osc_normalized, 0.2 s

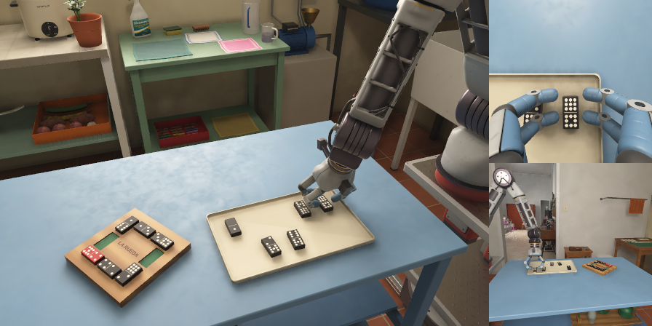R 684 -78 19, 1 -37 -93, -100 -4 1, 32, tips 18 -24 130, 18 25 131, -18 25 130, -18 -25 130. Base. Camera 1101 560 644, -26 -78 -57, -95 32 -1

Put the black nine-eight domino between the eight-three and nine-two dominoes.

[0.000, 0.000, 0.000, 0.000, 0.000, 0.000, 0.65, 0.000, 0.008, 0.003, 0.000, -0.013, 0.000, 0.000, -0.013, 0.000, 0.000, 0.013, 0.000, 0.000, 0.000, 0.000]
